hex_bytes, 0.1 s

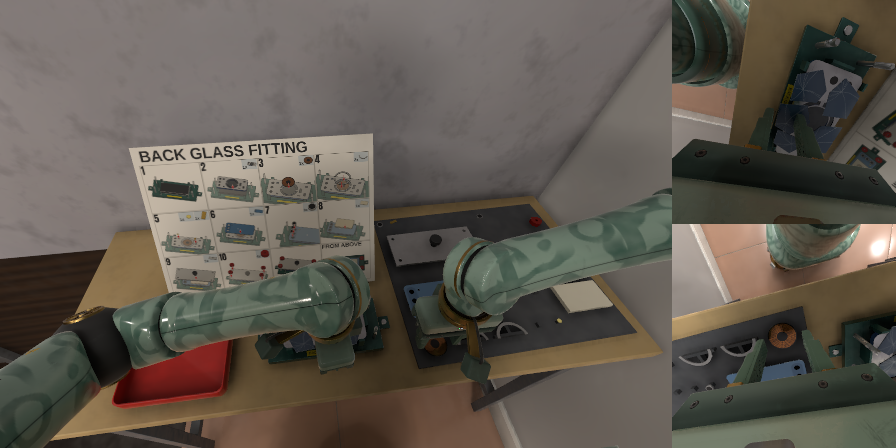R 176 504 180, 0 100 0, -99 0 -11, 50. L -11 503 170, -1 100 7, -21 -7 97, 30. Base. Head -7 49. Camera 547, 0 75 66, 100 0 0

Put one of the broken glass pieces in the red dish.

8008008008008008008B88048307D081D7FA7FD86D800800800800800
